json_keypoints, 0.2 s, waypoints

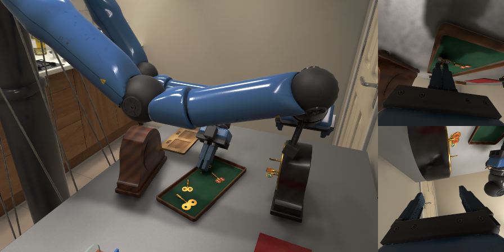R 711 -217 205, 26 72 -64, -94 34 0, 86. L 478 -133 29, -33 -63 -70, 89 -47 0, 6. Base. Camera 471 -820 493, -5 90 -44, 100 5 0
{"right": {"points": [679.7, -303.5, 282.3, 760.8, -235.3, 204.8, 660.9, -199.0, 205.3]}, "left": {"points": [518.5, -57.3, 112.9, 489.8, -139.2, 29.0, 466.7, -127.0, 29.1]}, "base": [0.0, 0.0, 0.000]}

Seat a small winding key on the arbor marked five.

{"right": {"points": [679.3, -303.3, 282.9, 760.4, -235.1, 205.4, 660.5, -198.7, 205.8]}, "left": {"points": [499.2, -44.5, 118.5, 491.2, -130.5, 34.6, 471.6, -126.5, 34.7]}, "base": [0.1, -0.1, 0.000]}
